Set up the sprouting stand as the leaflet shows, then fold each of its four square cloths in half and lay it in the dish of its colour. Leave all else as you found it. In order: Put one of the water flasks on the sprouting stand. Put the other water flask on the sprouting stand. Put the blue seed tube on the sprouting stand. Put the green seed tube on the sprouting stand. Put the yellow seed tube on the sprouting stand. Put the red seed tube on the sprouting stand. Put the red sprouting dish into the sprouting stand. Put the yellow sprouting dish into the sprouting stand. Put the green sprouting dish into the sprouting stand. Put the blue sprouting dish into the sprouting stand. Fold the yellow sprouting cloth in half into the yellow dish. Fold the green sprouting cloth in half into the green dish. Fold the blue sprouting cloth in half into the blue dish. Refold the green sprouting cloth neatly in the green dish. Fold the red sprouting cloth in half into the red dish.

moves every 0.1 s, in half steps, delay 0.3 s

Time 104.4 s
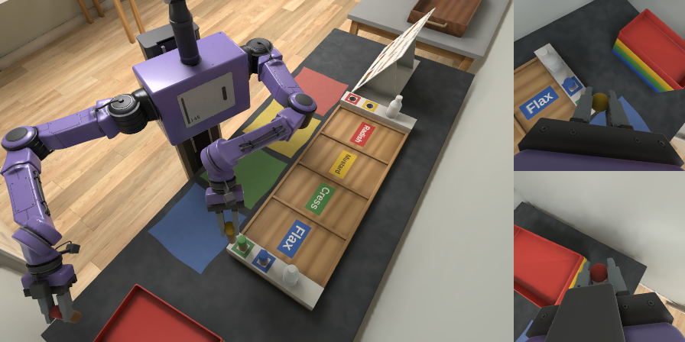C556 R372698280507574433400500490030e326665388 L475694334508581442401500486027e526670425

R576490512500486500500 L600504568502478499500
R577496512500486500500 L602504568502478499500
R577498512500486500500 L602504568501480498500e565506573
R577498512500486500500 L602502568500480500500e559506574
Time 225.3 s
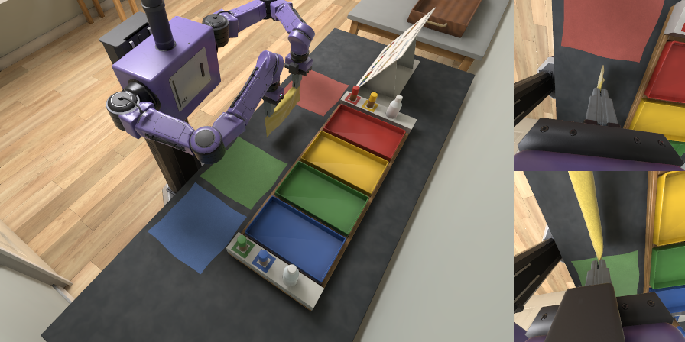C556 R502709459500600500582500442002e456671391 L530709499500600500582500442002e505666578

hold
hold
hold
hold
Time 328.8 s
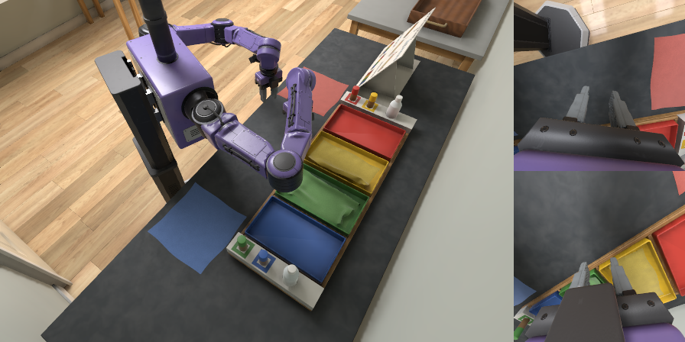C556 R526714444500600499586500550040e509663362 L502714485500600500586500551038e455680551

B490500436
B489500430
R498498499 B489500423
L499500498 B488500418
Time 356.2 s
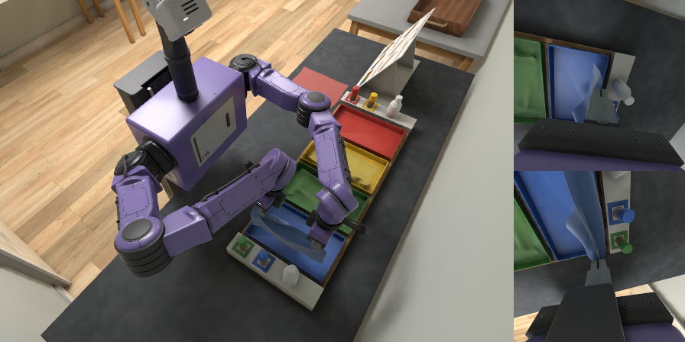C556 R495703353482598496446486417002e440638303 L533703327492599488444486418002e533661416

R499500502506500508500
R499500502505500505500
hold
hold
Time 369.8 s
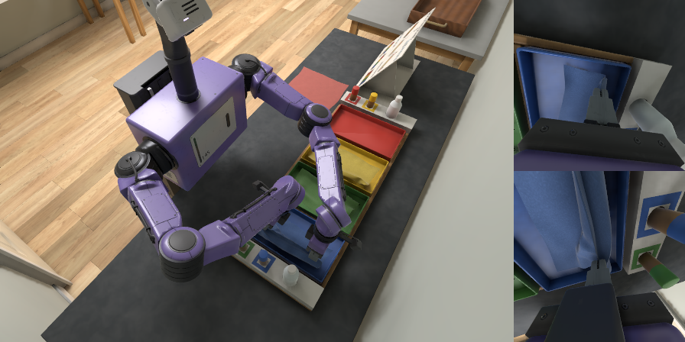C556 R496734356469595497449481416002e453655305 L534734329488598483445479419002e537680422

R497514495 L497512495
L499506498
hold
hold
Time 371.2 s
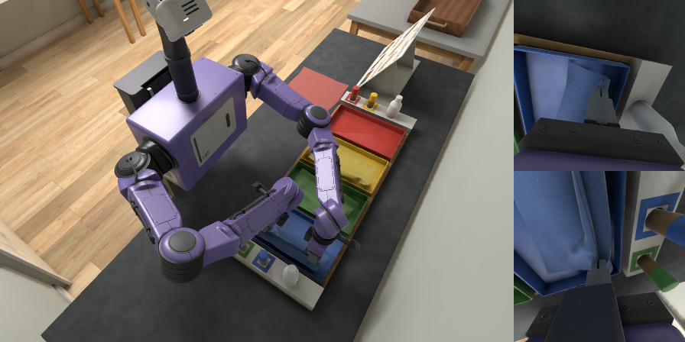C556 R495734355468595495449479417002e453655305 L534735328488598482445478419002e537680422

R499458502497498503500 L499458502495500503500
R500456500495500503500 L500456500
R498456499e498474508 L498456499497500503500e503490503
R498456499497500503500 L499456498497500503500
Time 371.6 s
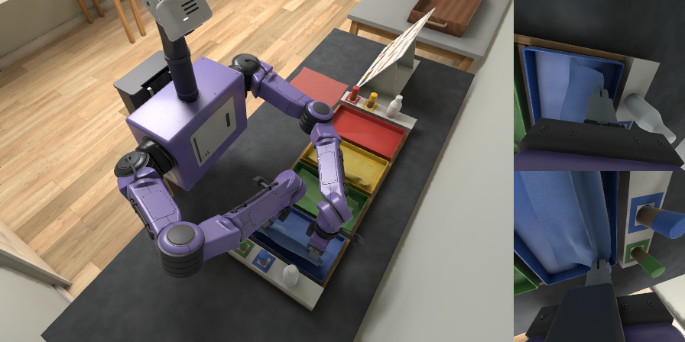C556 R496728355467594493450477417002e454650306 L534728329487597480445476420002e539678424

R496458499497498503500 L499458498497500503500
R497458495497498503500 L497458495496500501500
R496460493495498503500 L496460493496500501500
R491462487 L491462487496500501500
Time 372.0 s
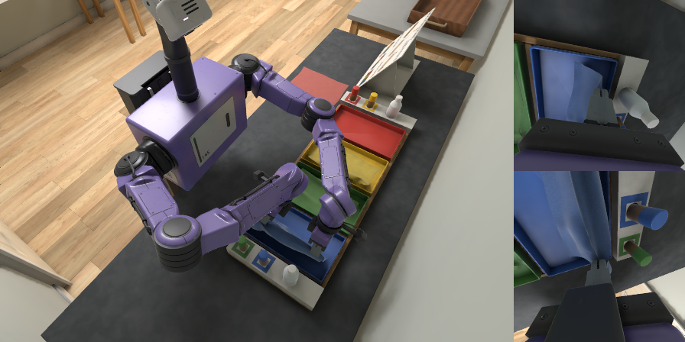C556 R496721355466594491450474417002e453645307 L534721329485597478446474420002e540676424

R486468482497500503500 L487468480497500503500
R481476476497500503500e478490490 L483476477497500503500
R482484475 L484484475
R485490479 L487490480
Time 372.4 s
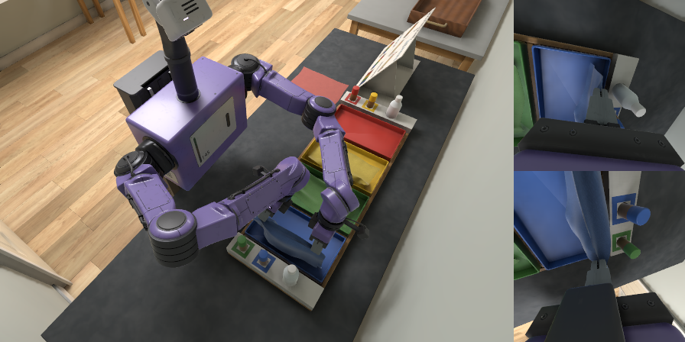C556 R495714354465593489452472417002e452640308 L534714328485596476446472421002e540673424

R490494485498500501500 L491494485498500499500
L494496492
hold
hold
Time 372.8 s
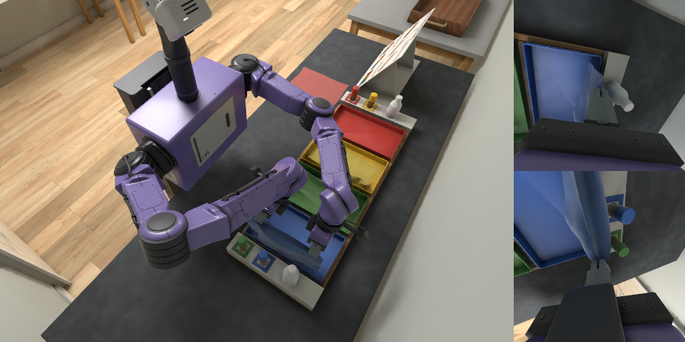C556 R492711350464592488452471417002e448639307 L531711324483595475446470421002e537671421

hold
hold
hold
hold
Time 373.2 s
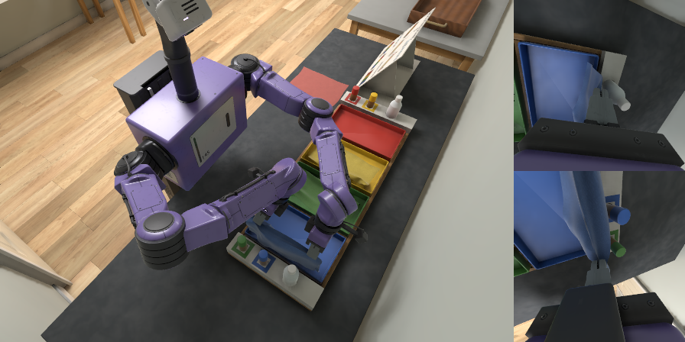C556 R492710349464592487452470417002e448638306 L530710323483595475446470421002e537671420

hold
hold
hold
hold
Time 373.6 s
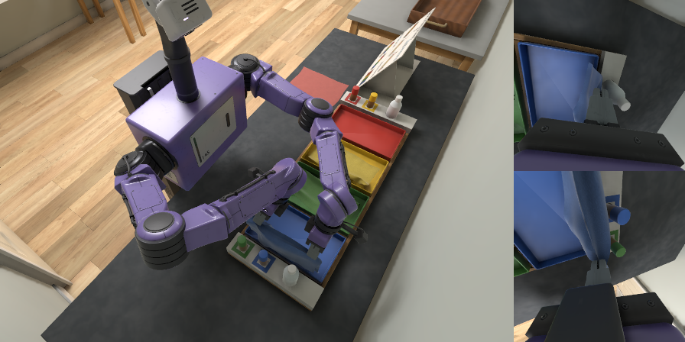C556 R492710349464592487452470417002e448638306 L530710323483595475446470421002e537671420

hold
hold
hold
hold
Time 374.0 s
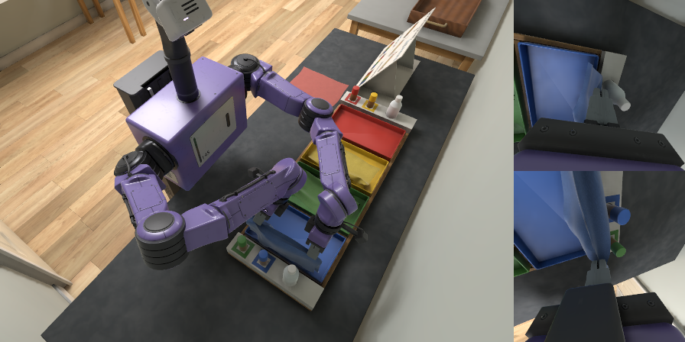C556 R492710349464592487452470417002e448638306 L530711323483595475446470421002e537671420

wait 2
R500504500 L501502498499502502500
R498508499 L501506498
R499512498 L499512496
R497516497 L497516495
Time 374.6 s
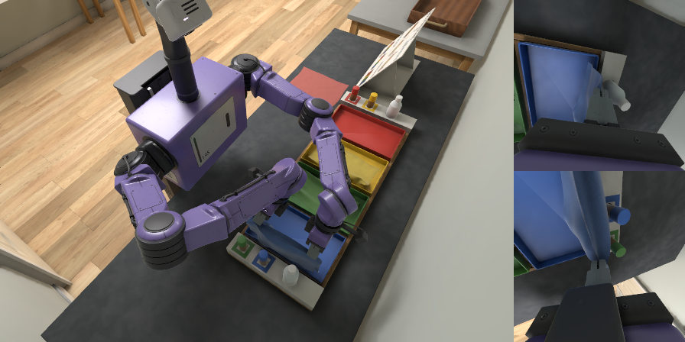C556 R492710349464592487452470417002e448638306 L530711323483595475446470421002e537671420

R497518495 L497518495
R497520497 L497520497
R500520500 L500520500
R503518505 L503520505
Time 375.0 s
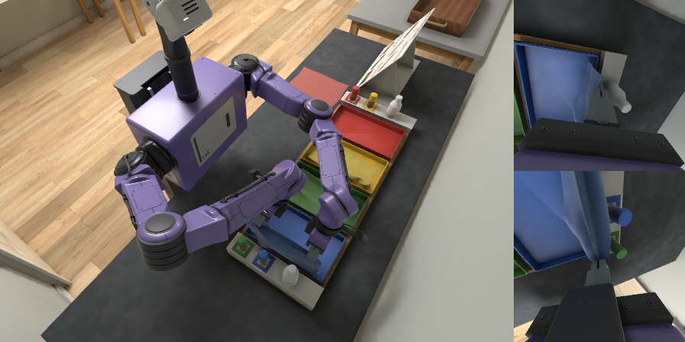C556 R491712349463592487452470417002e448639306 L530712322482595475446469422002e536672419

R507514512 L508514510
R510510517 L510510515
R512508518 L514506518
R512506518e517510507 L513506520
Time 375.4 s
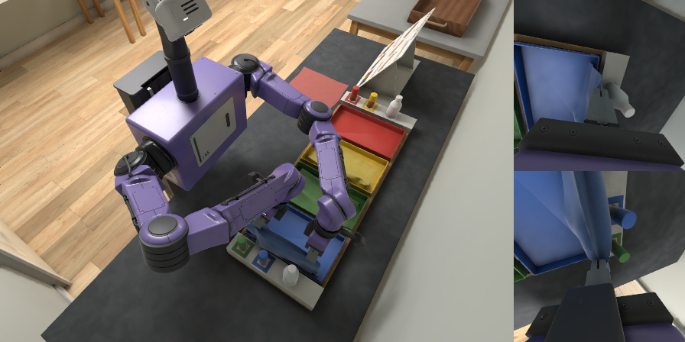C556 R491716349463592487452470417002e448641306 L530716322482595475446469422002e536673419

R512506518 L513506520
R511506520 L514506518
R513506520 L512506518
R513506520 L512506518
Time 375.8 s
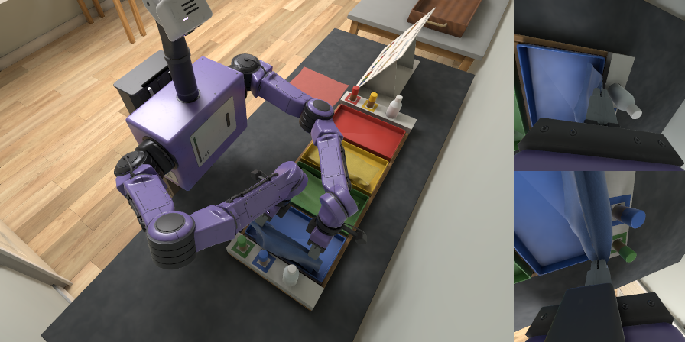C556 R493717352463592487452470417002e451641307 L532717325482595474446469422002e538675422

R512506518 L512506518
R509506515 L510506515
R508504510 L510504511
R504504507 L504502507
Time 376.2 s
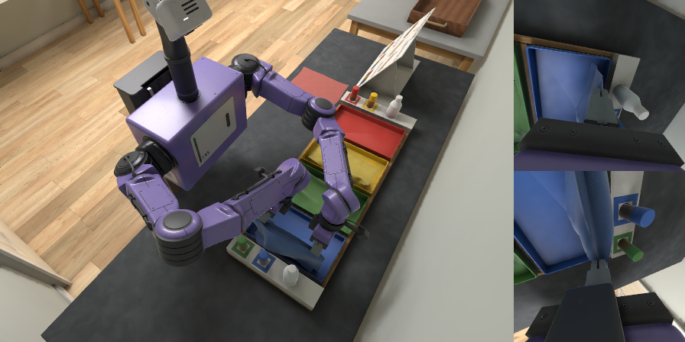C556 R495718355463592487452470417002e454642309 L534718328482595474446469422002e540676425

R503502505 L503500505
hold
hold
L500500500
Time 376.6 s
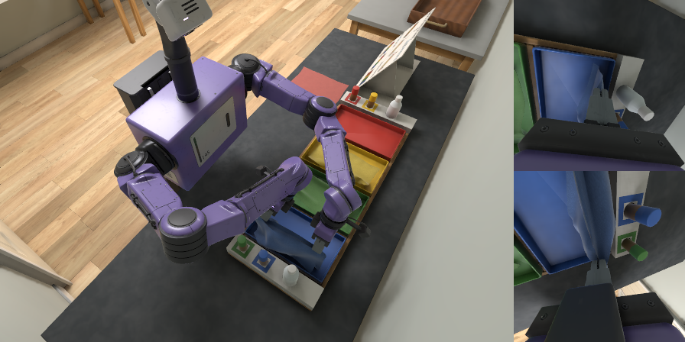C556 R497719357463592487452470417002e456643311 L535719330482595475446469422002e542676427

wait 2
R501502504 L501502502
R502504507500498500500 L504504507
R505506512 L507508512498500499500
R509508515 L510510515498500501500
R512512518499500502500 L512512518
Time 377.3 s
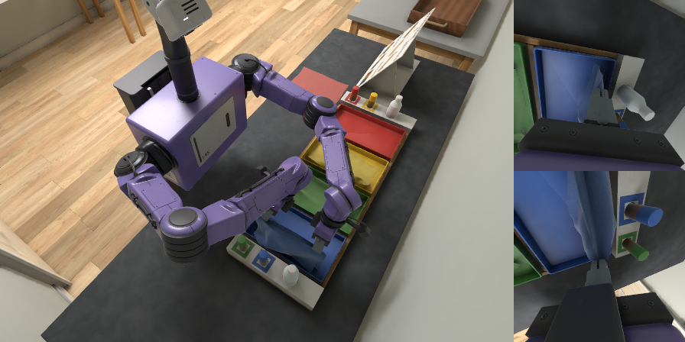C556 R497719357464592487452470417002e457643311 L536719330482595475446469422002e542676427

R513514520498500501500e524514517 L513514520
R515516523 L515516521
R515516523 L515516521
R513516520 L515516521498500501500
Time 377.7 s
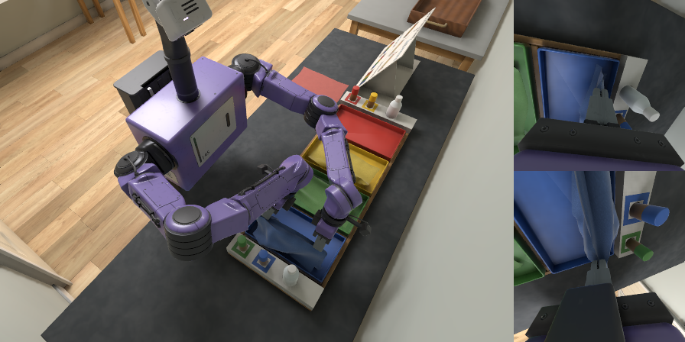C556 R498720359464592487453470417002e459643313 L537720332482595474446468422002e543678430

R513516520499500502500 L513516520
R511518520 L513518520
R513518520498500501500 L513518520498500501500
R511520520 L513518520
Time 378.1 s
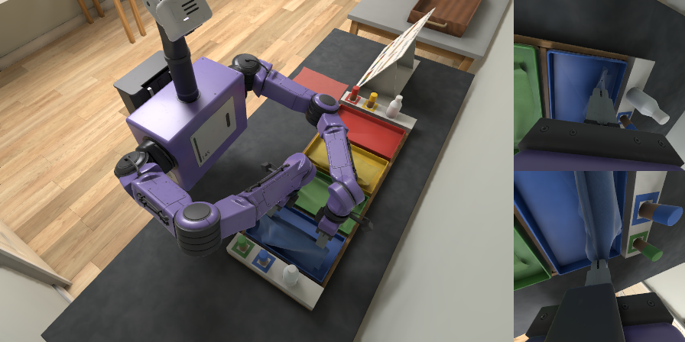C556 R500723362463592486453469417002e463645315 L539723336482595473446468422002e545679434

R511520520498500501500 L511518520498500501500
R511520520 L512520518498500501500
R512520518498498501500e518516517 L512522518
R512520518e518518517 L512522516498500501500
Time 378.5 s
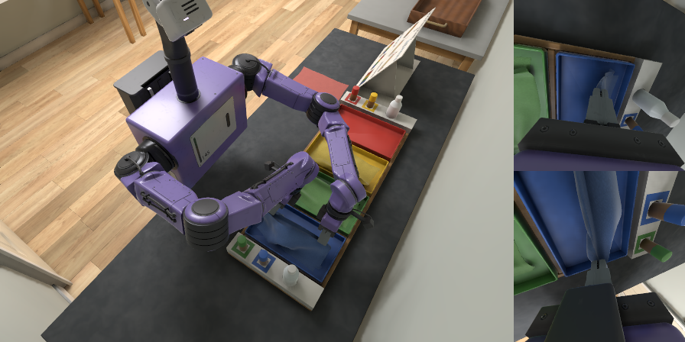C556 R503726365462591485454467418002e467647319 L542726339481594472447466422002e546682438

R510522517e518520517 L512522518
R510522517498500501500e518516519 L510522515498500501500
R510522515e518518519 L510522515498500501500
R510524515 L510522515498500501500
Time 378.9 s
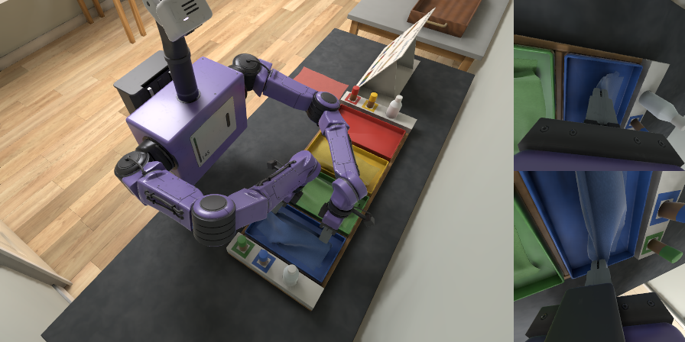C556 R504729368461591484455466418002e470649322 L543729342480594471447465423002e547684441

R509524515 L510524515498500501500
R509524513 L509524513
R507526512498500501500 L508524510
R506524510 L506524510
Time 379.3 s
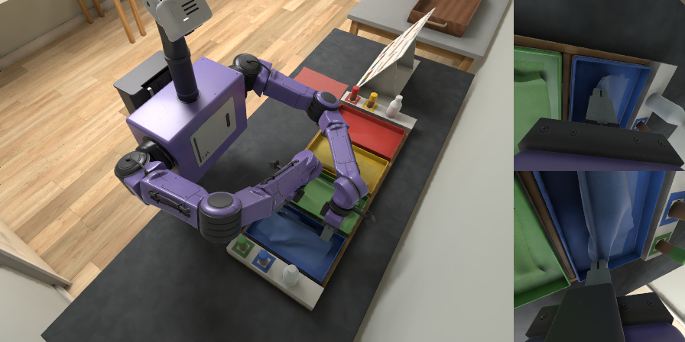C556 R506733371461590483455465418002e473652325 L545733344479593470447464423002e548686444

R504522507 L506522508
R505516505 L505518505
R503512505 L503512503
hold
